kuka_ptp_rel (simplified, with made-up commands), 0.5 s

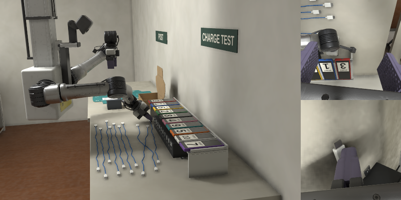R joints 94 -8 -115 86 -133 69 16, 555 157 24, 71 9 -69, 69 8 72, 0. L joints 122 51 -79 124 128 -107 81, 330 207 347, 0 0 -100, 0 100 0, 94. Torso joints 257. Base. Camera 685 -1866 613, -6 97 -23, 100 5 -3

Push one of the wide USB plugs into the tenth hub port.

R: PTP_REL {A1 0.46, A2 0.39, A3 0.21, A4 6.91, A5 -1.32, A6 4.54, A7 4.73}
R: GRIP(0.3)
SET_base({forward 0.3, left 0.0, turn_left 0.00})
